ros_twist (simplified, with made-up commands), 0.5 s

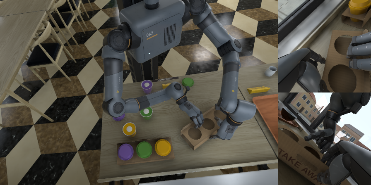R 490 -13 66, 51 -2 -86, 86 9 51, 24, tips 17 25 124, 25 65 125, 6 66 125, -14 66 121. L 572 40 62, -38 15 -91, -64 67 38, 66, tips 17 13 122, 28 -96 126, 6 -44 75, -13 -41 67. Base. Camera 643 -367 881, -52 19 -83, 50 86 -11

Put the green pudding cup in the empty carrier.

right_twist: {linear: {x: -0.016, y: -0.026, z: 0.062}, angular: {x: -0.05, y: 0.20, z: 0.20}}
right_gripper: {position: 0.054}
right_thumb: {thumb_x: -0.002, thumb_y: -0.037, thumb_z: 0.000}
right_index: {index_x: 0.002, index_y: 0.033, index_z: 0.000}
right_middle: {middle_x: 0.000, middle_y: 0.032, middle_z: 0.000}
right_ring: {ring_x: -0.003, ring_y: 0.032, ring_z: 0.001}
left_twist: {linear: {x: 0.023, y: 0.083, z: 0.095}, angular: {x: -0.14, y: -0.27, z: -0.03}}
left_gripper: {position: 0.070}
left_thumb: {thumb_x: 0.000, thumb_y: 0.000, thumb_z: 0.000}
left_index: {index_x: 0.001, index_y: -0.011, index_z: -0.004}
left_middle: {middle_x: 0.000, middle_y: 0.000, middle_z: 0.000}
left_ring: {ring_x: 0.000, ring_y: 0.000, ring_z: 0.000}
cmd_vel: {linear: {x: 0.000, y: 0.000}, angular: {z: 0.000}}
